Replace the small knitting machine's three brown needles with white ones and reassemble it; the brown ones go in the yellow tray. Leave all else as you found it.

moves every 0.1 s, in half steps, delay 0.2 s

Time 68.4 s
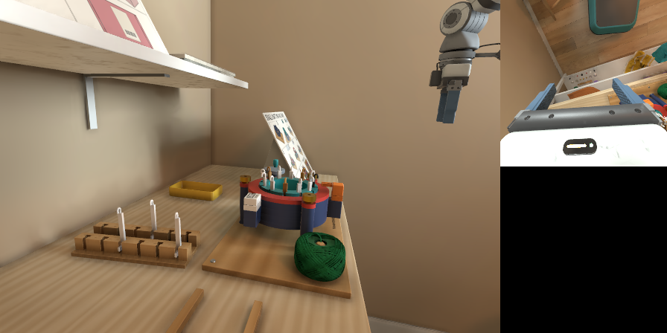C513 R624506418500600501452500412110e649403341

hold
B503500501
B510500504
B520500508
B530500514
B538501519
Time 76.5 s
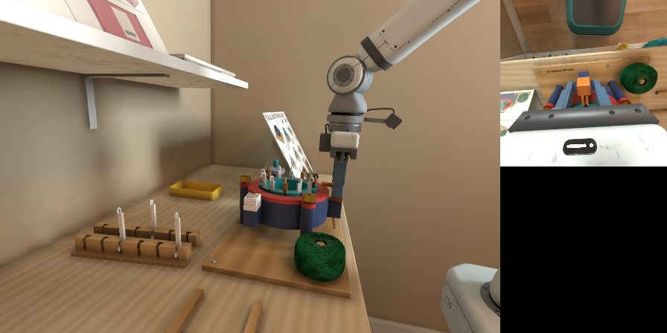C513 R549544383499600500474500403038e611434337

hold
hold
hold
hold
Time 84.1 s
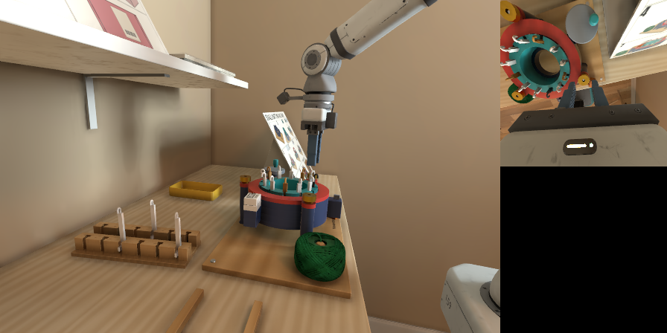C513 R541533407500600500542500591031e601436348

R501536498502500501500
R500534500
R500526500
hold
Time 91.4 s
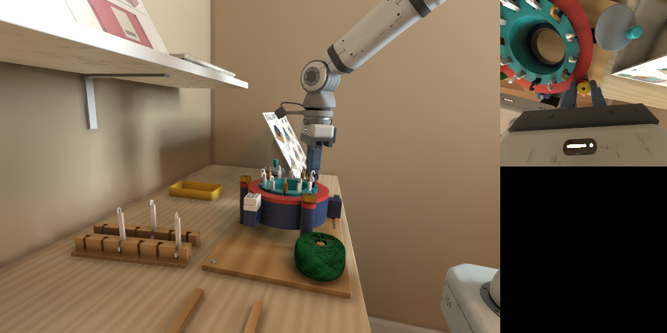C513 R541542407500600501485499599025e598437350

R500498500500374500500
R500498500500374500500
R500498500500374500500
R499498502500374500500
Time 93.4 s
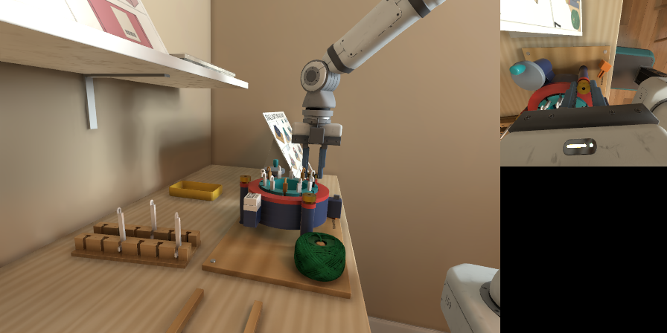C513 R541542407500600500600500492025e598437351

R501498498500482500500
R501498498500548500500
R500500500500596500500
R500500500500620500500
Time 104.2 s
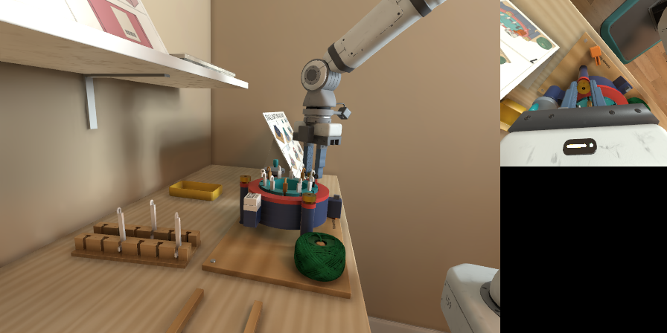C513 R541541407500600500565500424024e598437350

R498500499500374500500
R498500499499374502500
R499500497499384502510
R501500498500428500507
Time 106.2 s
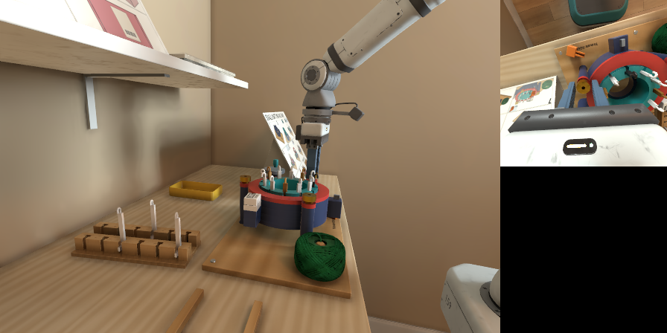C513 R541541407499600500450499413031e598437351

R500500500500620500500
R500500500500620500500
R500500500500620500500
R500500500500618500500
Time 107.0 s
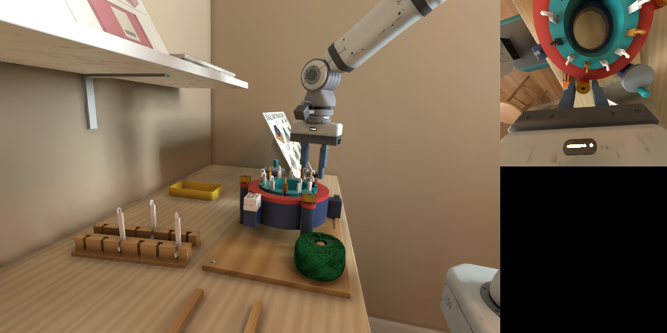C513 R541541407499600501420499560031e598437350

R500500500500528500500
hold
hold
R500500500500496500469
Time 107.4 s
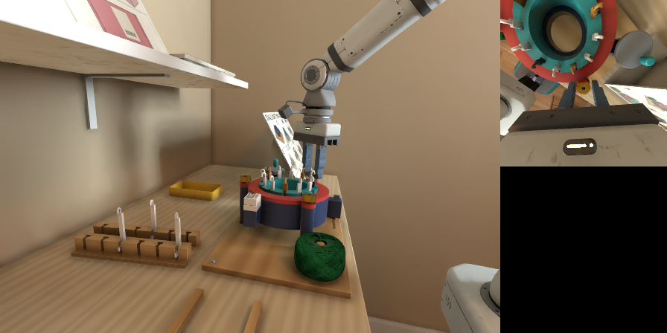C513 R541541406500600500453499588031e598437350

R500500500500488500500
R500500500500450500500
R500500500500412500500
R500498500500390500500
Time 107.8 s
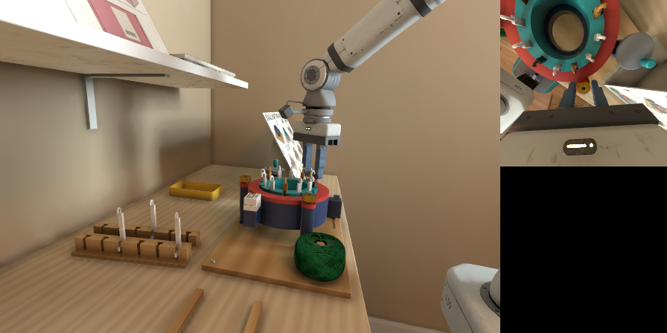C513 R541541407500600500447500585026e598437350

R500498500499386502500
R500498500499384502500
R500498500500386500500
R500498500502386501500
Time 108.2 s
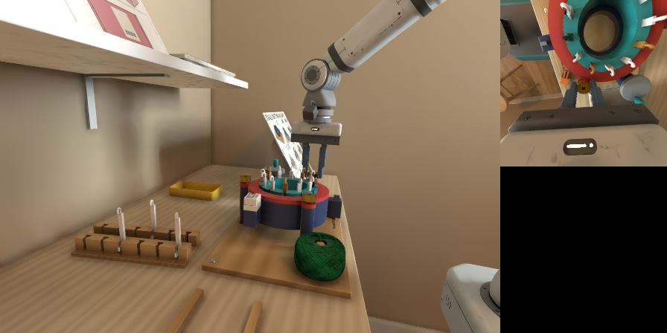C513 R541541406499600500403499524025e598437350

R499498502501386503500
R499498502499384502500
R497498501500384500500
R498498499499386502500
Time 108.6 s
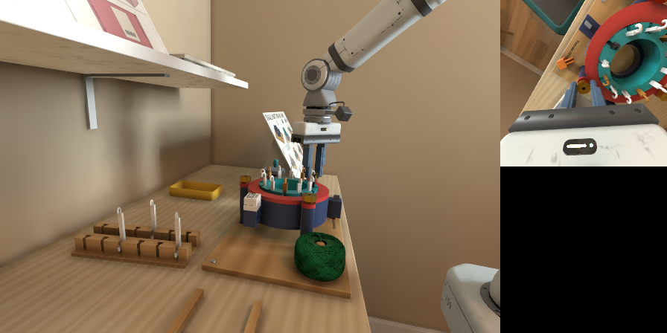C513 R541541406499600500416500445025e598437350

R498498499499386502500
R498498499499386502500
R498498499499384502500
R498498499499384502500
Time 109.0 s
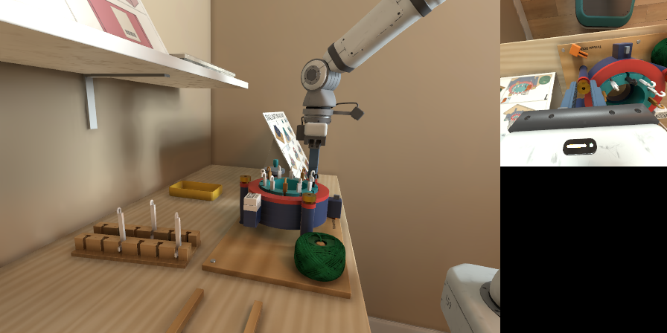C513 R541541407500600500483500401025e598437350

R498498499499386502500
R498498499499386502500
R498496499499386502500
R498496499499386502500
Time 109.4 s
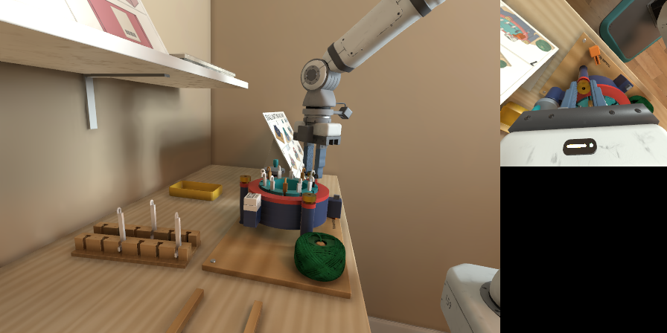C513 R541541407500600500560500420025e598437350

R498494499499386502500
R498494499500384500500
R499492497500392500500
R501494498499430502500
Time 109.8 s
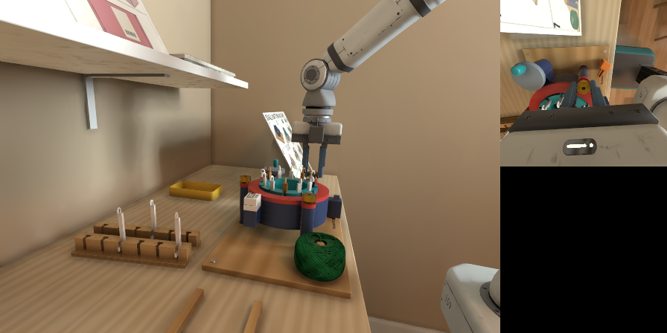C513 R541541407500600500599500489025e598437350

hold
R500500500500496500500
hold
hold
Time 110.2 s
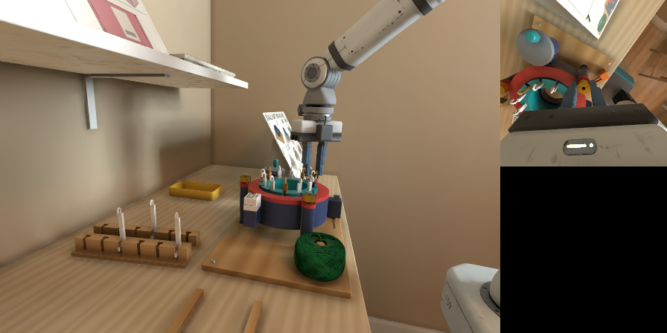C513 R541540407499600500595501530025e599436350

R500488500500504500500
R500476500500510500500
R501468498500524500500
R500466500500542500500
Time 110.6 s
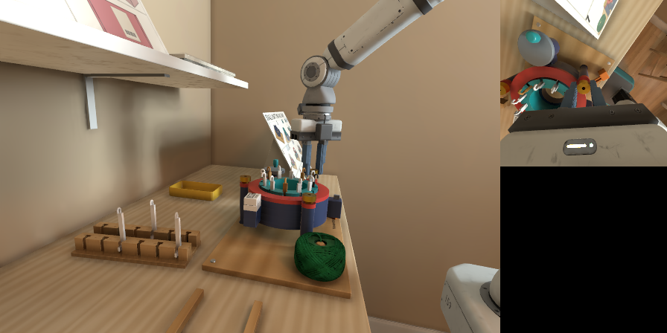C513 R541539407500600500596500529025e599436350

R502462501500558500500
R505462504500566500500
R518474515500570500500
R529490528498576499500
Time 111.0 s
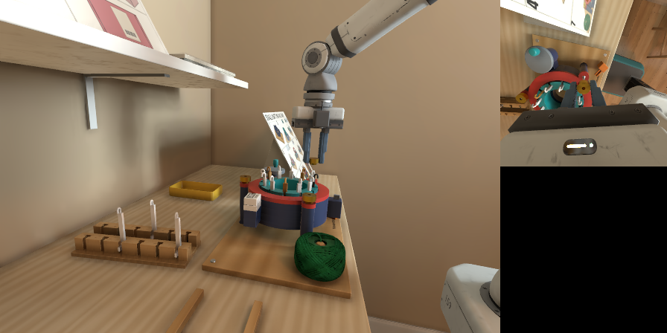C513 R541531407500600500600500496025e601436348

R542498539498588499500
R548500544501600498500
R551502547501606498500
R552502550501608498500
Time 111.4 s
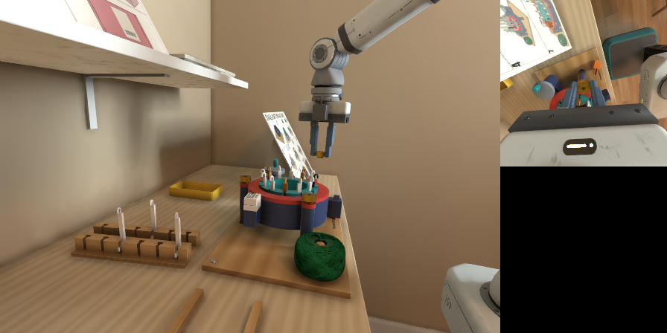C513 R548529413500600499581500442025e603435348

R551502547501606498500
R547504541501604498500
R533522528500600500500
R517542516500600500500
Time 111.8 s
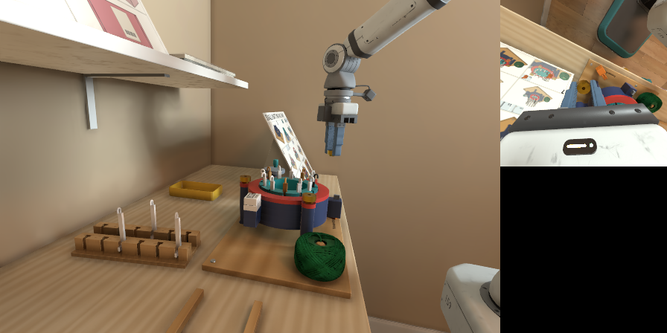C513 R558530423500600500518500402025e604436351

R506558505501602498500
R502566501501606498500
R500566500500602500500
R498560499500594500500
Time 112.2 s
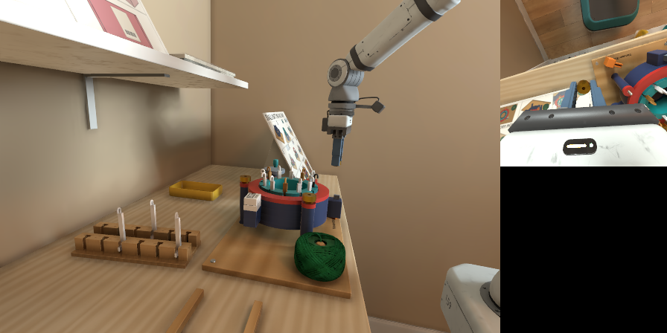C513 R562539426500600500448500415025e603437355

R500550500500578500500
R500542500500560500500
R501550498500538500500
R501560498500520500500
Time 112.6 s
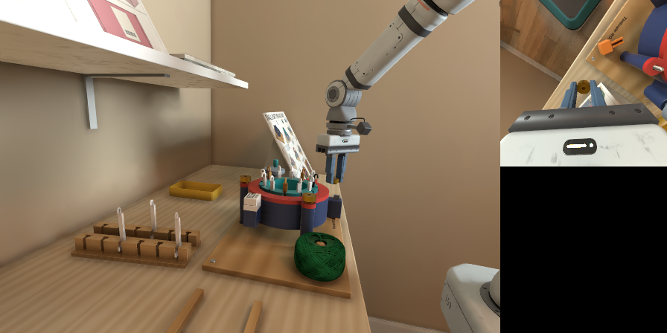C513 R562551426500600500408500461025e600439361

R500570500
R500570500
R500554500
R500532500
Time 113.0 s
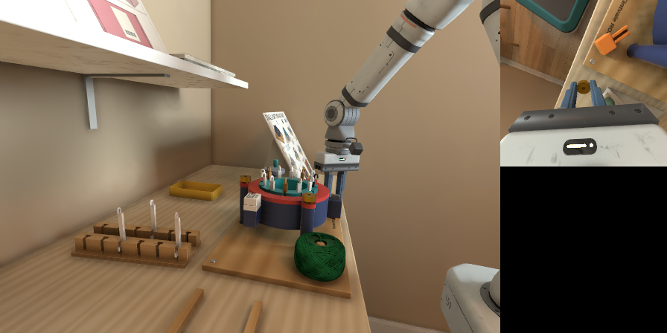C513 R562564426500600499404500474025e596441367

R501512498
R500504500502500501510
R500502500500500500508
hold
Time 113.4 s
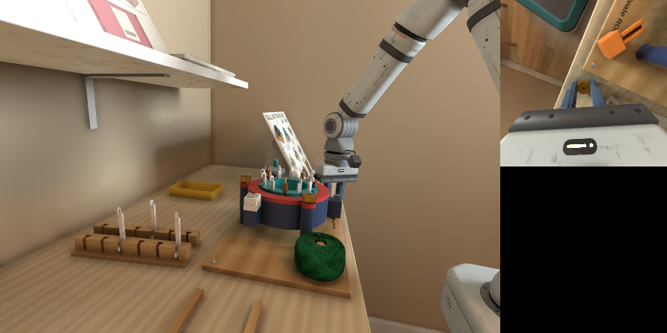C513 R562569426499600500404499473025e594444371

hold
hold
hold
R500484500
R498466499501502498500
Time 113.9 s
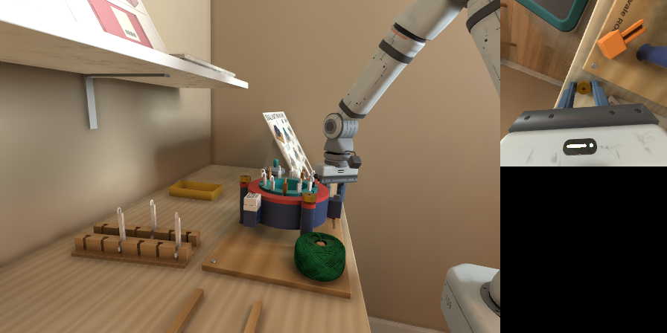C513 R562570426500600500404499473033e594444372

R495438498501506498500
R488416497501514498500
R474404490501534498500
R456404485500554496500
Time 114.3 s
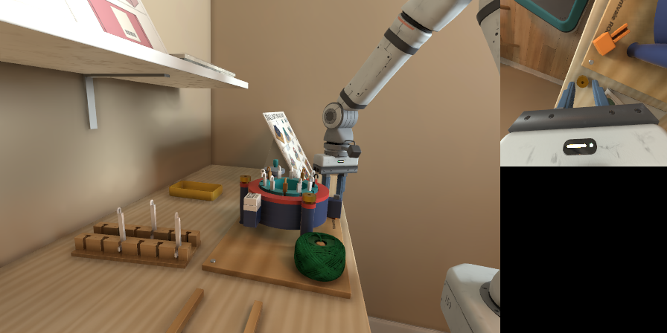C513 R561561426500600500403500476033e595442367

R436408476498570495500
R424410468498582495500
R410420455499590497500
R402434445500594500500
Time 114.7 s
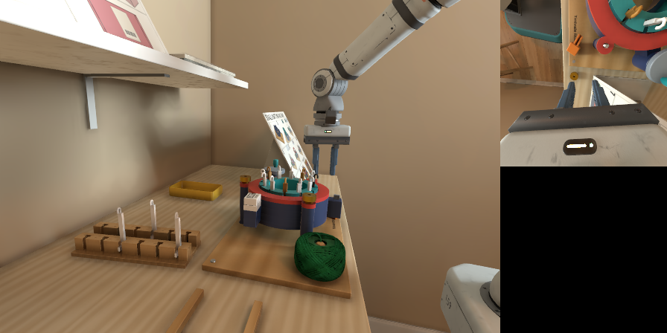C513 R551541422503600499401503517033e598438358

R395454442501596503500
R390468442501598503500
R386490442502598501500
R387506445502594501500
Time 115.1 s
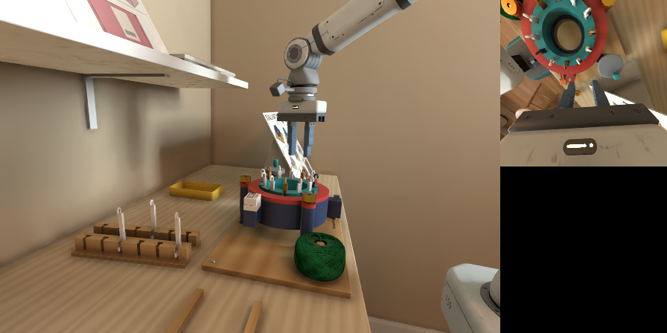C513 R531528410502600498433503574033e594438354

R399520452504584502500
R416522462504570502500
R436520471502554501500
R454516481502538501500
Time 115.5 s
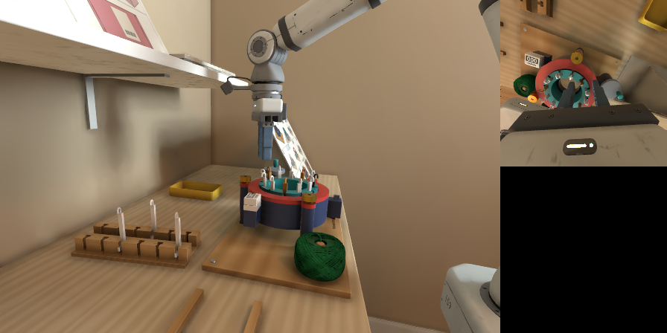C513 R509530399501600499490501600033e584441354

R474512488501522503500
R487506494499510502500
hold
R499502502500500500500
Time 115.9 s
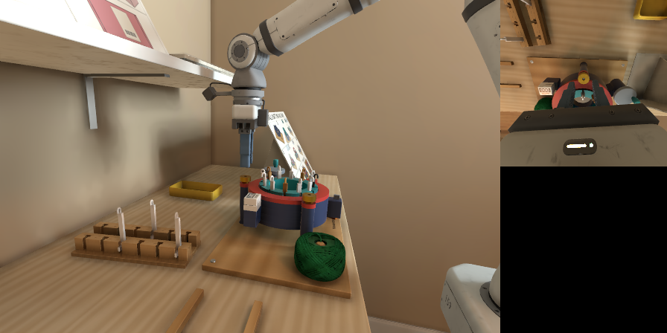C513 R500533395500600500514500599033e577444354

hold
hold
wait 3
R500508500
R500518500
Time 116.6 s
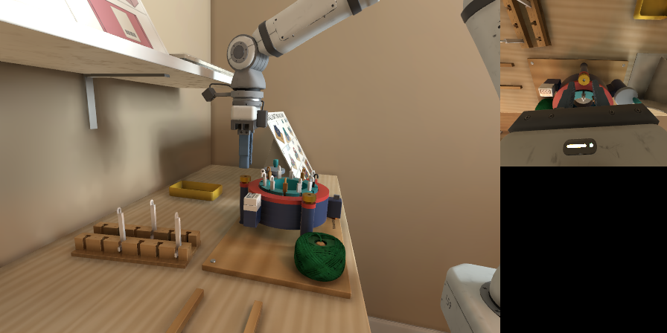C513 R500533395500600500515500599033e577444354

R502530501
R502536501
R502534501
R500526500
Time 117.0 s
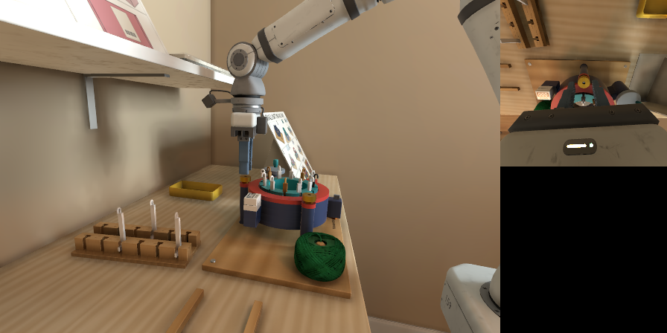C513 R500537396500600500514500599033e576445355

hold
R500504500
hold
hold
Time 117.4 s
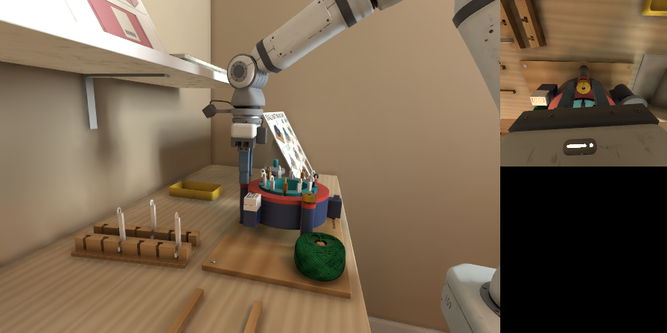C513 R500542396500600500514500599033e574445356

R500500500500498500467
R501500498500488500500
R500498500500448500500
R500498500500406500500
R500498500500384500500
R500498500499380502500
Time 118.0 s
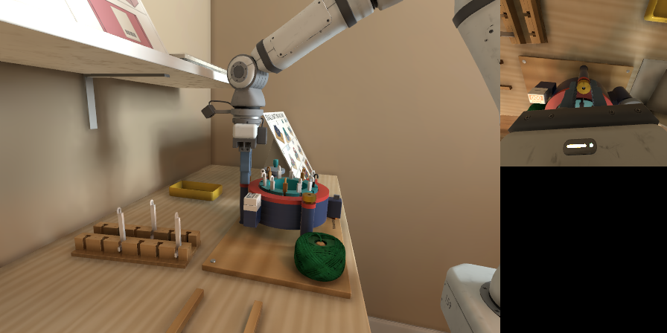C513 R500542396500600500500500600025e574446356

R500498500499380502500
R500498500500380500500
R500498500500380500500
R500498500500378500500
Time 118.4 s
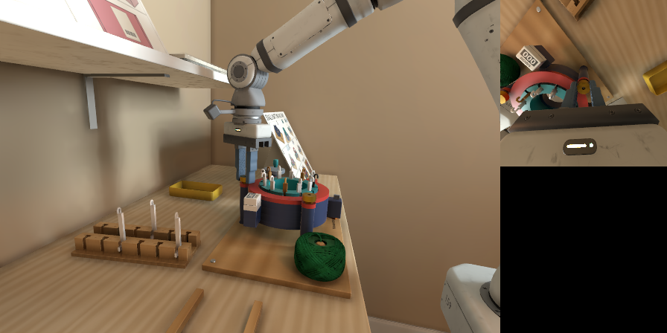C513 R500542396500600500426500567023e574445356

R500498500500378500500
R500498500500380500500
R500498500500380500500
R500498500498380499500
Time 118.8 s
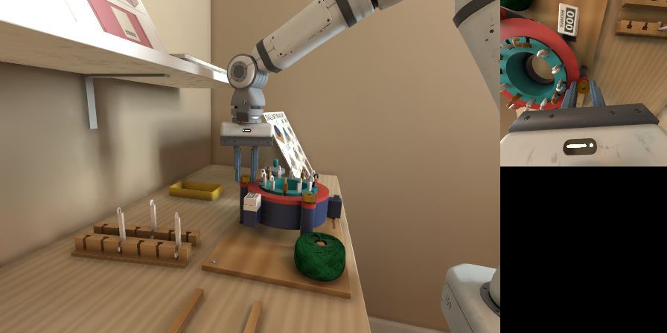C513 R500542396500600500401500487023e574445355

R500498500498380499500
R500498500500380500500
R500498500500378500500
R500498500500378500500
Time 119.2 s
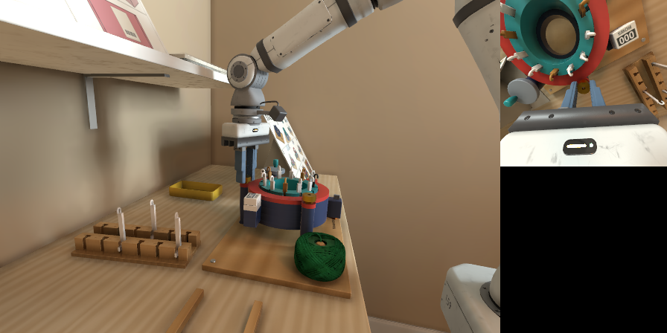C513 R500542396500600500445500417023e574445355

R500498500499380502500
R500498500498380499500
R500498500498380499500
R500498500500380500500
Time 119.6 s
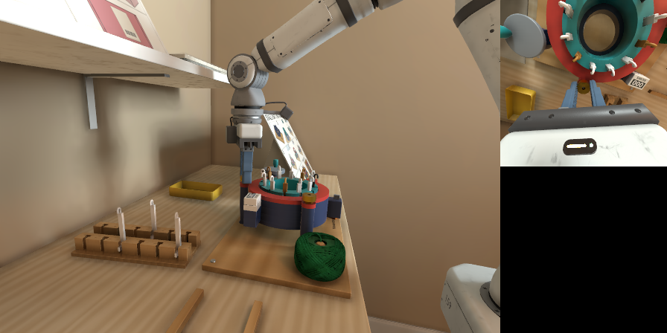C513 R500542396500600501528501404023e574445355

R500498500499380502500
R500498500498378499500
R500498500498378499500
R500498500500380500500
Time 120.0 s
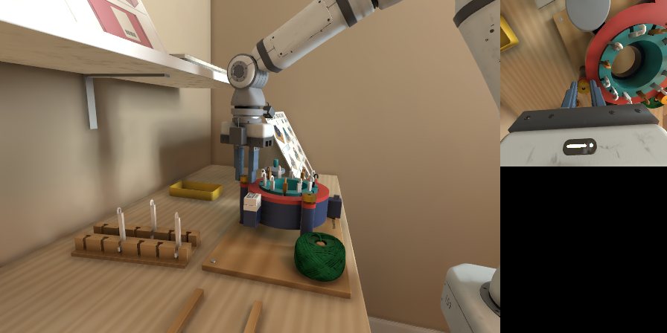C513 R500542396500600501586500448023e574445355

R500498500500380500500
R500498500498388499510
R500498500498430499508
R500498500500484500500
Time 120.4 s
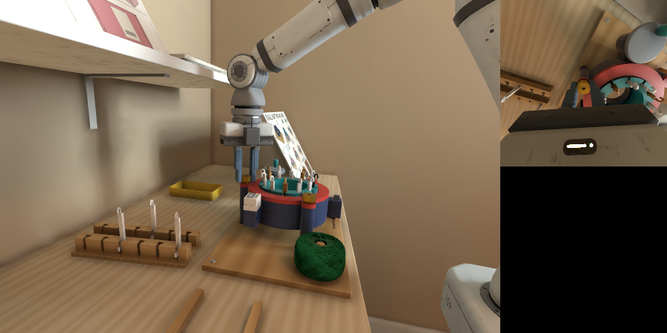C513 R500542396500600500591500541023e574445355

R501500498500548500500
R501500498500596500500
R500500500500622500500
R502500501500626500500
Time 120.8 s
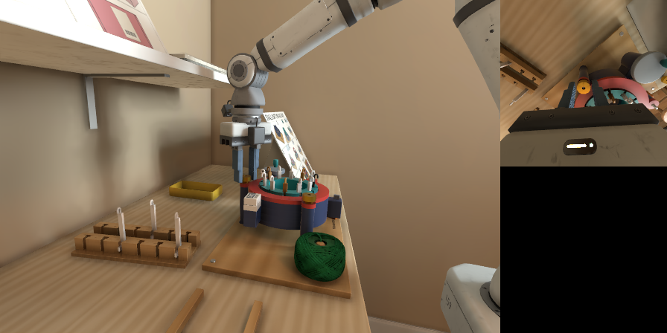C513 R500541396500600500583500556031e574445355

R502500501500626500500
R500500500500626500500
R500498500501626498500
R500498500501626498500
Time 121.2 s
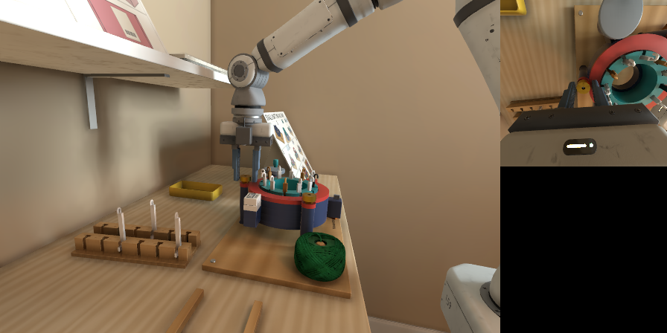C513 R500542396500600500596500473031e574445356

R500500500500624500500
R500500500500624500500
R500500500500626500500
R500500500500626500500
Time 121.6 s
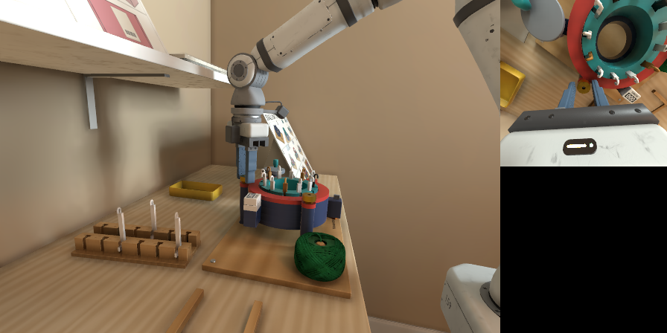C513 R500541396500600500539500408031e574445355

R501500498500626500500
R501498498500626500500
R500500500500626500500
R500500500500626500500
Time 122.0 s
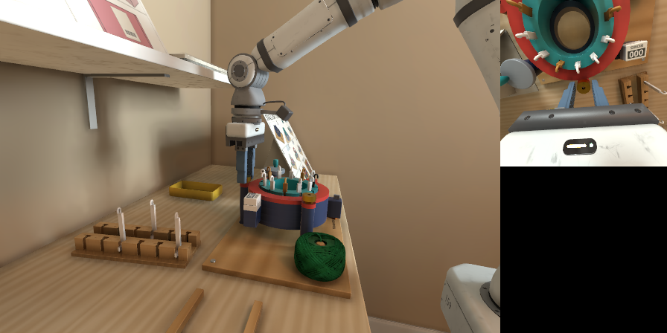C513 R500542396500600500452500412031e574445355

R500500500500626500500
R500498500500624500500
R500500500500624500500
R502500501500626500500
